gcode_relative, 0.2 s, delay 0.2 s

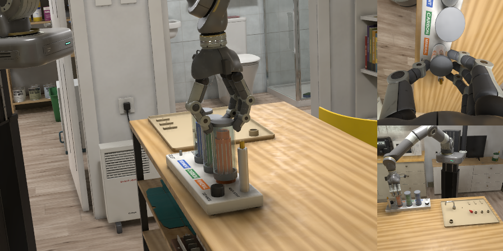R 675 -240 177, 3 3 -100, 81 59 4, 49, tips 0 -35 176, 30 25 176, 0 38 179, -30 25 177. Base. Camera 951 -1618 534, -24 94 -25, 97 23 -7

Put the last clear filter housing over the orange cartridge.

G91 G1 X0.1 Y1.8 Z-0.4 A0.0 B0.0 C-23.8 S34.5
